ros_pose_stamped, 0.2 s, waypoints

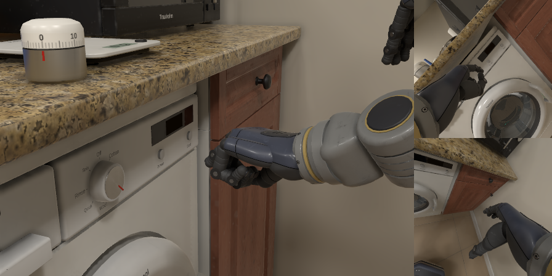R 426 33 908, 0 0 -100, 100 0 0, 96, tips 15 -12 123, 21 106 124, 4 106 125, -13 107 122, -28 104 102. L 431 316 755, 42 32 -85, -82 -27 -51, 0, tips 32 -78 95, 29 -110 121, 5 -40 64, -10 -37 59, -22 -38 54. Camera -57 547 1003, 88 -36 -30, -38 -93 -1
right_pose: {position: {x: 0.4264, y: 0.0331, z: 0.9085}, orientation: {x: -0.707, y: -0.707, z: 0.001, w: 0.000}}
right_gripper: {position: 0.0960}
right_thumb: {thumb_x: 0.0149, thumb_y: -0.0120, thumb_z: 0.1231}
right_index: {index_x: 0.0211, index_y: 0.1056, index_z: 0.1242}
right_middle: {middle_x: 0.0039, middle_y: 0.1063, middle_z: 0.1253}
right_ring: {ring_x: -0.0126, ring_y: 0.1067, ring_z: 0.1216}
right_little: {little_x: -0.0282, little_y: 0.1043, little_z: 0.1022}
left_pose: {position: {x: 0.4306, y: 0.3158, z: 0.7551}, orientation: {x: -0.793, y: 0.544, z: -0.087, w: 0.259}}
left_gripper: {position: 0.0000}
left_thumb: {thumb_x: 0.0325, thumb_y: -0.0780, thumb_z: 0.0948}
left_index: {index_x: 0.0286, index_y: -0.1097, index_z: 0.1214}
left_middle: {middle_x: 0.0054, middle_y: -0.0404, middle_z: 0.0642}
left_ring: {ring_x: -0.0097, ring_y: -0.0374, ring_z: 0.0590}
left_little: {little_x: -0.0220, little_y: -0.0377, little_z: 0.0545}

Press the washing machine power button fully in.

right_pose: {position: {x: 0.4267, y: 0.0329, z: 0.9083}, orientation: {x: -0.707, y: -0.707, z: 0.001, w: 0.000}}
left_pose: {position: {x: 0.4498, y: 0.3141, z: 0.7419}, orientation: {x: -0.797, y: 0.526, z: -0.092, w: 0.282}}
left_thumb: {thumb_x: 0.0325, thumb_y: -0.0779, thumb_z: 0.0948}
left_index: {index_x: 0.0292, index_y: -0.1095, index_z: 0.1218}
left_middle: {middle_x: 0.0054, middle_y: -0.0404, middle_z: 0.0641}
left_ring: {ring_x: -0.0095, ring_y: -0.0381, ring_z: 0.0586}
left_little: {little_x: -0.0212, little_y: -0.0371, little_z: 0.0550}
